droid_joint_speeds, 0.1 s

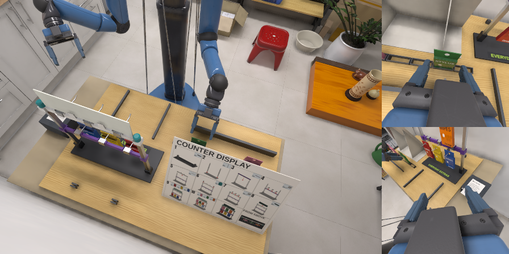R joints 48 -3 133 60 -108 -54, 417 -313 1112, 66 50 -56, 61 -79 0, 94. L joints 16 -5 107 25 -55 -31, 566 274 956, 78 -13 -61, -17 -99 0, 74. Torso joints 762. Base. Camera 985 257 1763, -48 -4 -88, -18 98 5

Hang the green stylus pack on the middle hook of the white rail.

[-0.01, 0.00, 0.00, 0.00, 0.00, 0.00, 0.00, 0.00, 0.01, -0.02, 0.00, 0.00, 0.00, 0.21, 0.000, 0.000, 0.000, 0.00]
